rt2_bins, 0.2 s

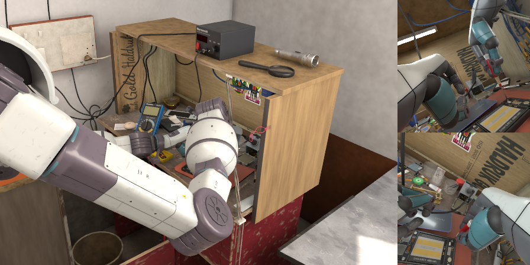R 794 -5 856, 1 9 -100, 100 5 1, 0, tips 21 43 153, 24 69 154, 9 56 79. L 790 97 827, 69 -31 -65, -65 11 -75, 0, tips 24 -45 133, 27 -72 136, 9 -54 92. Base. Camera -74 -853 1592, 58 66 -47, 76 -65 3

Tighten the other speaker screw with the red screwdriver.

0 127 128 129 129 128 57 255 128 128 128 128 128 128 128 128 128 128 128 128 128 128 128 255 128 128 128 128 128 128 128 128 128 128 128 128
